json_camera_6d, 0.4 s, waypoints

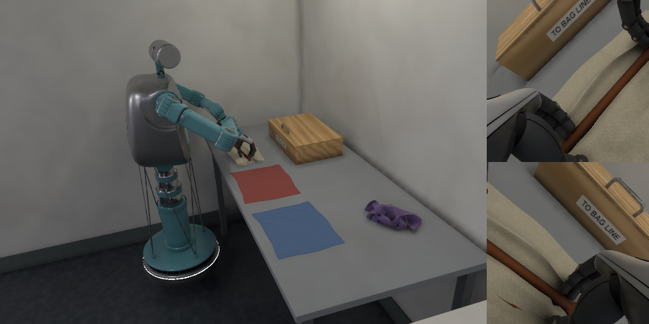R 10 -39 2204, -6 91 41, 96 -7 28, 34, tips 15 23 124, 21 71 125, 4 72 126. L -65 -113 2363, -7 91 40, -96 5 -28, 36, tips 15 -21 124, 21 -73 125, 4 -72 125. Base. Camera 963, -8 -89 -44
{"right": {"position": [0.010, -0.039, 2.204], "rotation": [-0.279, -0.405, 0.871, 0.959, -0.065, 0.277], "gripper": 0.034, "thumb": [0.015, 0.023, 0.124], "index": [0.021, 0.071, 0.125], "middle": [0.004, 0.072, 0.126]}, "left": {"position": [-0.065, -0.113, 2.363], "rotation": [0.277, 0.406, -0.871, -0.958, 0.048, -0.283], "gripper": 0.036, "thumb": [0.015, -0.021, 0.124], "index": [0.021, -0.073, 0.125], "middle": [0.004, -0.072, 0.125]}, "base": [0.000, 0.000, 0.000]}

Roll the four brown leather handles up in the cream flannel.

{"right": {"position": [0.008, -0.038, 2.204], "rotation": [-0.278, -0.406, 0.871, 0.956, -0.030, 0.291], "gripper": 0.023, "thumb": [0.015, 0.030, 0.122], "index": [0.021, 0.066, 0.124], "middle": [0.004, 0.069, 0.124]}, "left": {"position": [-0.068, -0.111, 2.363], "rotation": [0.277, 0.408, -0.870, -0.955, 0.021, -0.294], "gripper": 0.025, "thumb": [0.016, -0.029, 0.124], "index": [0.021, -0.068, 0.124], "middle": [0.004, -0.069, 0.124]}, "base": [0.000, 0.000, 0.000]}
